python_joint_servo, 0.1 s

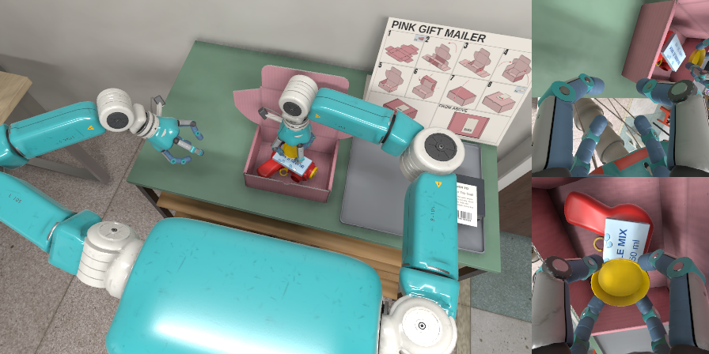R joints 95 24 -72 85 -86 92 -42, 444 6 938, 0 0 -100, 52 -85 0, 50, tips 0 -31 123, 32 0 123, 0 32 123, -32 0 123. L joints 48 95 -35 133 -67 57 25, 362 251 985, 20 -54 -82, 86 -30 41, 47, tips 0 30 123, 30 0 124, 0 -30 123, -31 0 124. Torso joints 380. Base. Camera -26 -52 1723, 42 12 -90, 24 -97 -2
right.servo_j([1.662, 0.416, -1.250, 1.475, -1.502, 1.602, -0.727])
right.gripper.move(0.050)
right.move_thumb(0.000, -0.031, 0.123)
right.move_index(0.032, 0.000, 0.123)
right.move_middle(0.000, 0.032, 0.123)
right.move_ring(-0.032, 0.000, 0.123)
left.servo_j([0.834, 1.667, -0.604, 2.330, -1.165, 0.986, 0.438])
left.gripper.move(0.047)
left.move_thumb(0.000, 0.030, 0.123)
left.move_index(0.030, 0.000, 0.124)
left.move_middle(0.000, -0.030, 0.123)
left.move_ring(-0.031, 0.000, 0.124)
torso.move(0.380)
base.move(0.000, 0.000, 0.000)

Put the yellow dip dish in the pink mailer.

right.servo_j([1.632, 0.422, -1.267, 1.493, -1.525, 1.578, -0.725])
right.gripper.move(0.035)
right.move_thumb(0.000, -0.020, 0.120)
right.move_index(0.015, 0.000, 0.117)
right.move_middle(0.000, 0.015, 0.117)
right.move_ring(-0.015, 0.000, 0.117)
left.servo_j([0.836, 1.664, -0.604, 2.329, -1.167, 0.988, 0.440])
left.move_thumb(0.000, 0.030, 0.124)
